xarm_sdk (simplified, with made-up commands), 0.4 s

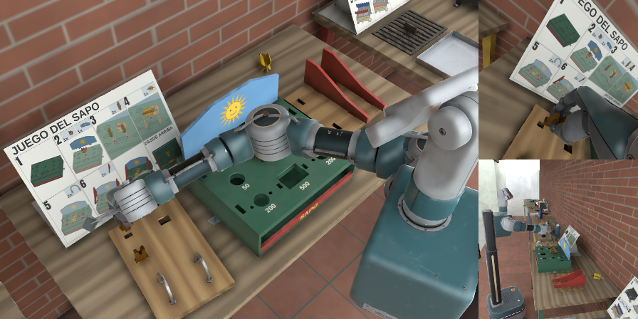R 679 54 89, 0 0 -100, 88 -47 1, 7, tips 15 34 125, 25 55 126, 6 57 125, -10 41 57, -22 42 52. Base. Camera 90 528 1152, 31 -56 -77, -88 -47 -1
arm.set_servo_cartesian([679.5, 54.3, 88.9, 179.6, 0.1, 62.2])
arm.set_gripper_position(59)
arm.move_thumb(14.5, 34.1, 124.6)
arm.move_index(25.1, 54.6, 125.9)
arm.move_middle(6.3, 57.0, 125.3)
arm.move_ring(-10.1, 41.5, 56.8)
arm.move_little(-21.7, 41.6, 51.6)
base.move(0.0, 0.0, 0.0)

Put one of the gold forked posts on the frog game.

arm.set_servo_cartesian([636.7, 15.9, 137.8, 179.7, 0.2, 76.0])
arm.set_gripper_position(0)
arm.move_thumb(18.2, 55.0, 117.5)
arm.move_index(21.1, 42.6, 121.9)
arm.move_middle(5.5, 48.9, 121.6)
arm.move_ring(-10.2, 43.6, 55.5)
arm.move_little(-21.3, 41.5, 51.7)
